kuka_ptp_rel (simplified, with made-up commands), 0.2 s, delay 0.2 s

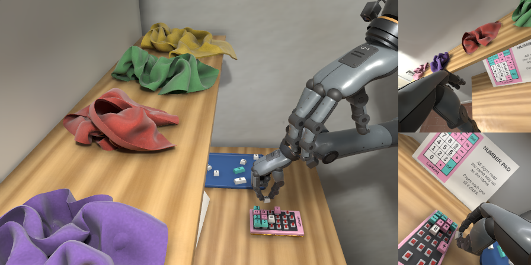R joints -28 10 -4 118 -8 -58 28, 396 -353 65, 0 0 -100, 91 -40 0, 4, tips 17 31 123, 24 58 125, 6 44 73, -13 40 64. L joints 89 52 -59 109 -112 93 -107, 500 1 453, 0 0 -100, -100 0 0, 96, tips 17 13 122, 29 -106 123, 6 -107 125, -18 -107 121. Torso joints 788. Camera 825 399 715, -27 -84 -47, -95 32 -3

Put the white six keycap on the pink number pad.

R: PTP_REL {A1 -0.24, A2 -0.93, A3 -2.15, A4 -0.95, A5 -4.72, A6 -1.31, A7 5.76}
R: GRIP(0.9)
L: PTP_REL {A1 -0.14, A2 0.18, A3 0.00, A4 0.20, A5 -0.03, A6 -0.10, A7 0.04}
SET_torso({t1 0.9})
